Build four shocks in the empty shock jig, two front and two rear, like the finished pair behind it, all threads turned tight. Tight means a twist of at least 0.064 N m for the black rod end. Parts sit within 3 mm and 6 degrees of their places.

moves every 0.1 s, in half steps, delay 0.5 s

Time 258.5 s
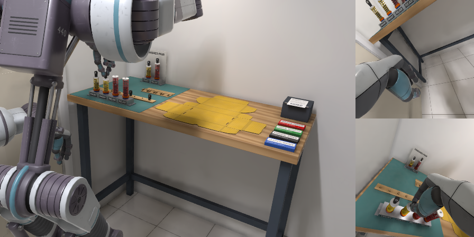C521 R421586613502600505569495572000t521548652i524571654m509556578e510505577 L391659533500600500481500402020t522462653i530422654m506422654e308594423

hold
hold
Rt503512496i502488496
Rt501504499i501496499
Rt500499500i500501500
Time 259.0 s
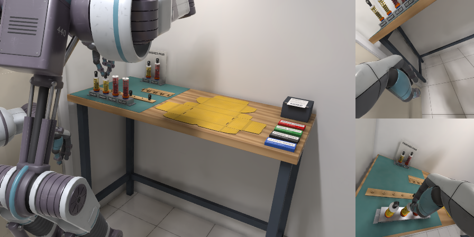C521 R421586613503600504583495555000t521548652i524570654m509556578e504503579 L391659533500600500481500402020t522462653i530422654m506422654e308594423

hold
Rt500499500
Ri500501500
Rt500497500i499503500
Rt501491500i499508500m500498503
Rt501490500i499508500m500499505
Ri499505500m500497507
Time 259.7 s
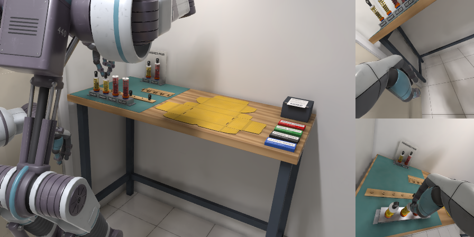C521 R421586613503600504584495555000t521547653i524572654m509556578e503503579 L391659533500600500481500402020t522462653i530422654m506422654e308595423

R500500500498500501500t500497501i500501501m500500509
R502496504495500504500m500501506
R503492507492494508500m500500504
R504494505493460505500m499500503
R503498503496422502500m499500503e564466476
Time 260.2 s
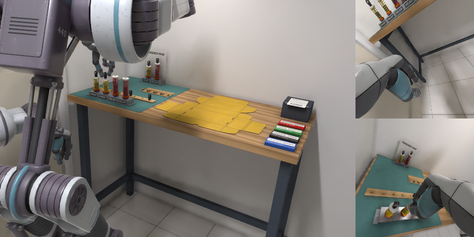C521 R421586613503600504584495555007t522539653i523579654m509554581e503503579 L391659533500600500481500402020t522462653i530422654m506422654e308595423

R502500499500402500500
R500498500501398502500m500501502e592470460
R501502497501398502500
R500498500501398502500e599484451
R500502500499398503500e586486452
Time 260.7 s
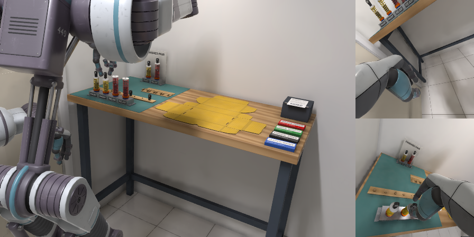C521 R421585614500600500577500564010t522536654i523580655m509553590e508502578 L391659533500600500481500402020t522462653i530422654m506422654e308595423

R500498500499402503500
R500498500500414504500e552482463
R500500500500426504500
R500500500499434503500e503450486
R502504499496442502500
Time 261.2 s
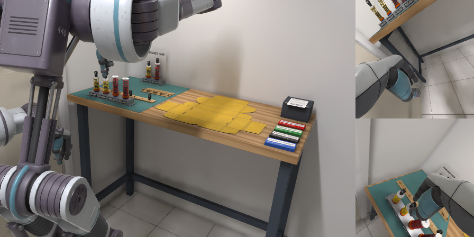C521 R421586614501600500497500600010t522536654i524580655m508554593e529495568 L391659533500600500481500402020t522462653i530422654m506422654e308594423

R501498502499450503500
R499498503499454503500
R499498503499454503500e513540501
R498500501498450501500e526598505
R500502500498446501500
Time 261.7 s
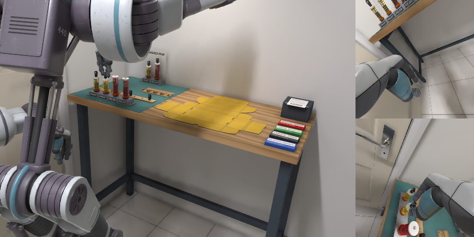C521 R421586614501600500430500571010t522536654i524580655m508554593e539488561 L391659533500600500481500402020t522462653i530422654m506422654e308594423

R501506497498440501500
R498494501500436500500
R497502499499428498500
R498502501500418500500e452558531
R498502501498438501500
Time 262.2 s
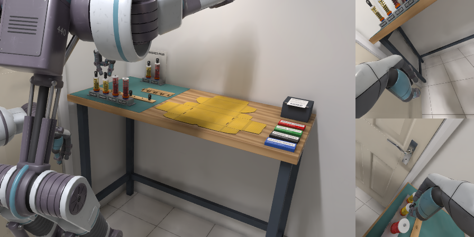C521 R420585615500600501406500534010t522536654i524580655m508554593e541492561 L391659533500600500481500402020t522462653i530422654m506422654e308594423

R498500501497472499500
hold
R501498497
hold
hold
